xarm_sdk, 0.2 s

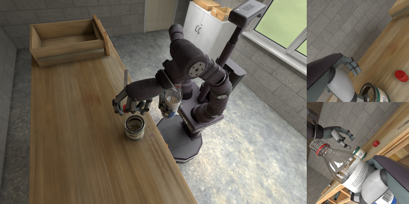R 466 220 450, 12 99 -3, 99 -12 0, 27, tips 15 23 137, 21 67 140, 4 62 140, -13 70 135, -27 83 120. L 677 229 554, 31 9 -94, -92 26 -28, 60, tips 15 -4 140, 24 -80 140, 6 -79 140, -9 -32 70, -22 -32 62. Camera 770 497 973, -34 -52 -79, -90 43 10
right.set_servo_cartesian([465.8, 219.9, 449.9, -174.2, -88.4, 77.5])
right.set_gripper_position(200)
right.move_thumb(15.0, 22.8, 137.4)
right.move_index(21.0, 67.0, 139.5)
right.move_middle(4.3, 62.4, 139.7)
right.move_ring(-12.5, 69.6, 135.4)
right.move_little(-27.4, 83.3, 120.3)
left.set_servo_cartesian([677.4, 229.3, 554.5, -163.4, 9.6, -102.6])
left.set_gripper_position(448)
left.move_thumb(15.0, -4.2, 139.7)
left.move_index(23.5, -79.5, 140.4)
left.move_middle(6.3, -79.3, 140.3)
left.move_ring(-8.9, -31.9, 70.3)
left.move_little(-22.3, -31.6, 62.3)

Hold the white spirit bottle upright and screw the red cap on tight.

right.set_servo_cartesian([457.4, 221.7, 387.0, -171.8, -88.4, 77.0])
right.set_gripper_position(89)
right.move_thumb(17.5, 46.2, 132.1)
right.move_index(20.1, 48.8, 135.3)
right.move_middle(4.4, 57.8, 137.9)
right.move_ring(-12.4, 67.2, 134.8)
right.move_little(-26.9, 82.1, 120.4)
left.set_servo_cartesian([671.0, 187.3, 534.8, -169.5, 7.3, -99.0])
left.set_gripper_position(447)
left.move_thumb(15.1, -4.1, 139.7)
left.move_index(23.5, -79.6, 140.4)
left.move_middle(6.2, -79.3, 140.4)
left.move_ring(-8.9, -31.9, 69.7)
